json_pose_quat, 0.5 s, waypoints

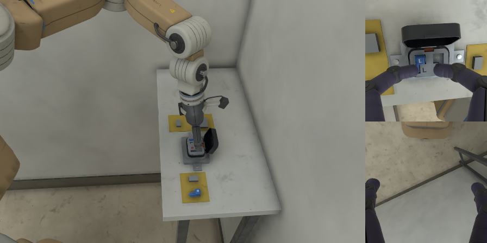R 284 2 330, 0 0 -100, 0 100 0, 126, tips 0 -74 146, 0 74 147. L 312 535 47, 17 -1 -98, 49 -87 9, 19, tips 0 18 130, 0 -17 131. Base. Camera 460 62 688, -25 60 -76, 90 43 5
{"right": {"position": [0.284, 0.002, 0.330], "rotation": [0.001, 0.000, -1.000, 0.001], "gripper": 0.126, "thumb": [0.000, -0.074, 0.146], "index": [0.000, 0.074, 0.147]}, "left": {"position": [0.312, 0.535, 0.047], "rotation": [0.026, 0.963, 0.256, 0.083], "gripper": 0.019, "thumb": [0.000, 0.018, 0.130], "index": [0.000, -0.017, 0.131]}, "base": [0.000, 0.000, 0.000]}

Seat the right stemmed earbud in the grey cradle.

{"right": {"position": [0.284, 0.001, 0.330]}, "left": {"position": [0.369, 0.406, 0.047], "rotation": [-0.016, 0.963, 0.262, 0.067], "index": [0.000, -0.018, 0.131]}}
